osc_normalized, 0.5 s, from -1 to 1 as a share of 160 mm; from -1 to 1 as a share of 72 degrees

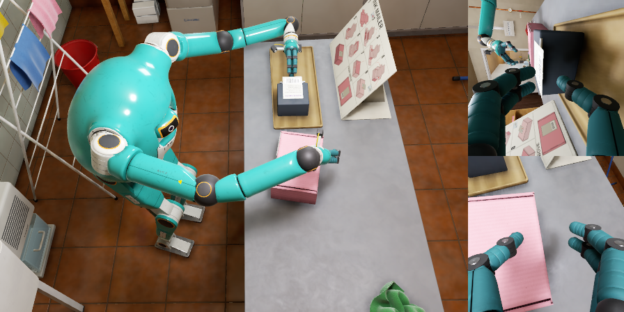R 687 8 161, 14 63 -76, 99 -6 13, 60, tips 0 -39 146, 12 38 147, -12 38 147. L 507 413 80, 23 -95 -20, -4 20 -98, 28, tips 0 23 146, 12 -22 147, -12 -22 147. Base. Camera 706 -810 1386, -21 51 -84, 96 27 -7

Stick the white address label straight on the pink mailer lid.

[0.000, 0.000, 0.000, 0.000, 0.000, 0.000, 0.04, 0.000, 0.000, 0.000, 0.000, 0.000, 0.000, 0.000, 0.000, 0.000, 0.032, -0.155, -0.018, 0.000, 0.000, 0.000, 0.56, 0.000, 0.000, 0.000, 0.000, 0.000, 0.000, 0.000, 0.000, 0.000, 0.000, 0.000, 0.000]
